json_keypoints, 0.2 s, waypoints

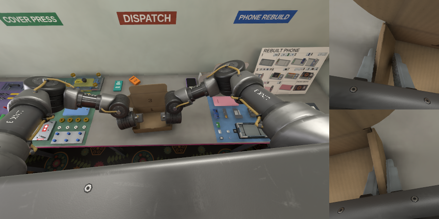R 473 -72 22, 47 -1 -88, -1 -100 0, 9. L 474 133 41, 51 -1 -86, -2 -100 1, 29. Base. Head -6 60. Camera 114 -6 733, 50 -5 -87, -10 -100 0
{"right": {"points": [417.1, -71.6, 128.1, 473.1, -57.6, 21.9, 472.8, -87.0, 21.9]}, "left": {"points": [413.4, 134.6, 144.2, 473.8, 108.5, 40.9, 474.7, 157.5, 40.6]}, "base": [0.0, 0.0, 0.000], "head": [-0.098, 1.050]}

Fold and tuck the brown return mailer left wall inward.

{"right": {"points": [415.3, -72.0, 118.2, 475.5, -58.5, 14.3, 475.3, -86.9, 14.4]}, "left": {"points": [416.1, 124.3, 137.3, 475.4, 119.0, 31.3, 475.4, 157.3, 36.5]}}
